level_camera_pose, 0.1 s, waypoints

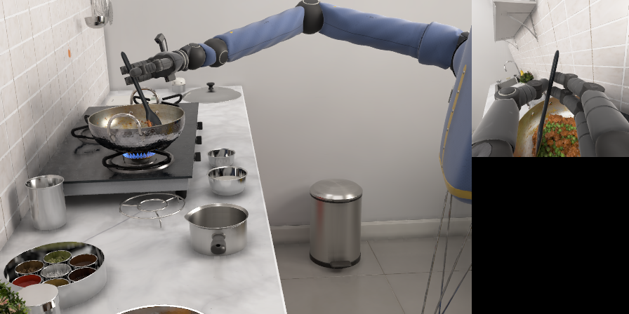R -286 328 1688, -55 1 -83, -79 31 53, 1, tips 0 -13 176, 15 12 178, -15 8 177. Base. Camera 658, -1 32 95, 100 4 0
R428582672445501417421531553001t500500500i500500500m500500500 B500500500

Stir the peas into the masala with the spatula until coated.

R417581680440502420424529558001t500528485i500476489m500476488
